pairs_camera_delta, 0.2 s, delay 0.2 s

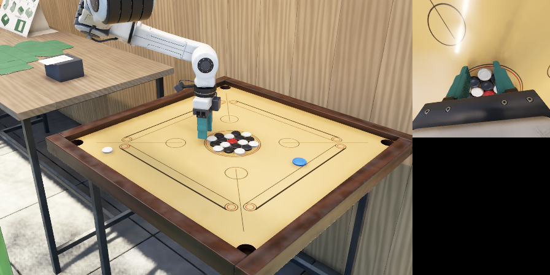R -4 -20 1338, 0 89 46, 27 -44 86, 46. Base. Camera 626, 0 -89 -46

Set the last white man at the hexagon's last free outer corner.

position x=-82 y=-4 z=-22 rotation rx=+0.1 ry=+7.0 rz=+3.5
